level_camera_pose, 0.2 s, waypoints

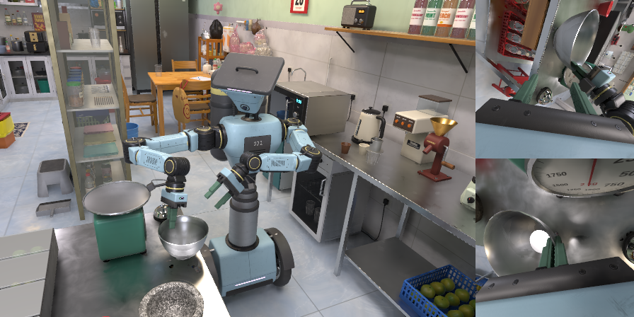R -207 701 973, -7 93 -36, -59 25 76, 3. L -65 656 1073, -66 60 -45, -49 -80 -34, 64. Camera 780, 2 41 91, 100 -4 0
R448675493493593464441525576003 L484664518434560455451420466064

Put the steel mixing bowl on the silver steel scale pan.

R446676497497593464433525570000 L482665517434561455450421466064
